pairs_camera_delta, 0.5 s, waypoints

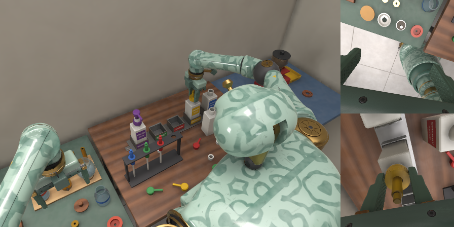R 110 -80 1257, -2 71 70, 48 62 -62, 36. L -285 211 722, -1 71 71, 79 -42 44, 110. Base. Camera 993, 2 -71 -71

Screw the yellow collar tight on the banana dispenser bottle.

R: position x=+0 y=+0 z=+1 rotation rx=+0.0 ry=-0.7 rz=-0.7 grip=+14 | L: position x=+0 y=+0 z=+0 | base forward=+0 left=+0 turn_left=+0.0
